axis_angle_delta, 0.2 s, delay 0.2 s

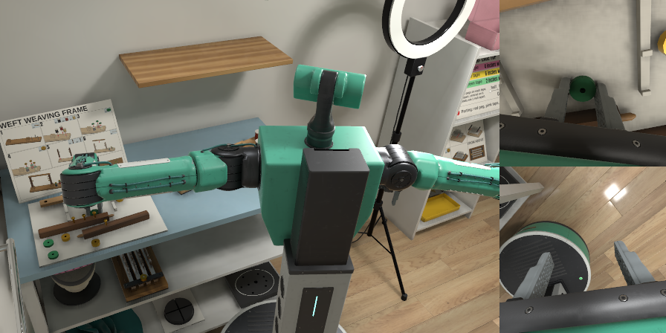R 336 -372 7, 0 0 -100, -16 -99 0, 76. L 272 713 21, 1 1 -100, 1 -100 -1, 31. Base. Camera -1032 308 1151, 81 -9 -58, -7 -100 5

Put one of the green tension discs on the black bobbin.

right position: 0.0 0.0 0.0; rotation: 0.95 0.30 0.06 0.1
left position: 0.0 0.0 0.4; rotation: -0.83 0.55 0.13 0.3; gripper: 2.1
